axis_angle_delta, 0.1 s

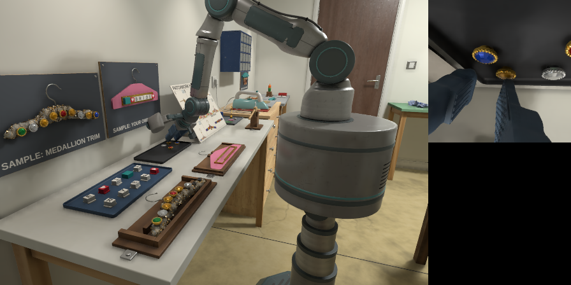R 666 136 35, 75 -2 -66, 11 99 10, 26. Base. Camera -224 865 350, 62 -73 -29, -76 -65 0

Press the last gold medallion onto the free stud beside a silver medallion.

position: 0.5 1.1 0.5; rotation: 0.57 0.00 0.82 0.1
base: 0.0 0.0 0.0
